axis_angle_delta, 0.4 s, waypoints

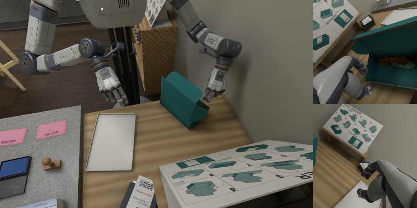R 476 -39 219, 30 23 -93, 92 17 34, 35, tips 15 22 125, 23 72 126, 6 72 126, -10 40 66, -22 39 59. L 465 354 137, -9 -5 -99, -88 48 5, 39, tips 15 -20 124, 23 -74 126, 6 -74 125, -10 -41 66, -21 -39 59. Base. Camera 899 -7 747, -57 15 -81, 23 97 2

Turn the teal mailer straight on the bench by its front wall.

right position: 0.0 0.0 0.0; gripper: 3.5; thumb: 0.0 0.0 0.0; index: 0.0 0.0 0.0; middle: 0.0 -0.1 0.0; ring: 0.0 0.0 0.0; little: 0.0 0.0 0.0
left position: -3.8 -1.8 -5.7; rotation: 0.35 0.08 -0.93 19.7; gripper: 3.9; thumb: 0.0 0.0 0.0; index: 0.0 0.0 0.0; middle: 0.0 0.0 0.0; ring: 0.0 0.0 0.0; little: 0.0 0.0 0.0
base: 0.0 0.0 0.0
